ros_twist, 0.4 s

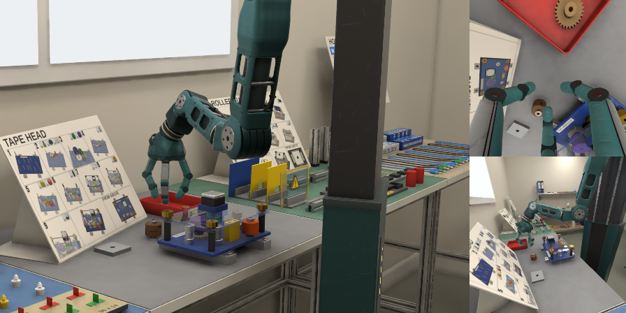R 376 -256 938, 0 -1 -100, -96 27 -1, 49, tips 0 -32 152, 28 16 152, -28 16 152. Base. Camera -253 1548 1401, 24 -95 -19, -97 -25 3

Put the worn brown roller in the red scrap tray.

twist: {linear: {x: 0.005, y: 0.158, z: -0.008}, angular: {x: 0.01, y: 0.01, z: 0.05}}
gripper: {position: 0.049}
thumb: {thumb_x: 0.000, thumb_y: 0.000, thumb_z: 0.000}
index: {index_x: 0.000, index_y: 0.000, index_z: 0.000}
middle: {middle_x: 0.000, middle_y: 0.000, middle_z: 0.000}
cmd_vel: {linear: {x: 0.000, y: 0.000}, angular: {z: 0.000}}
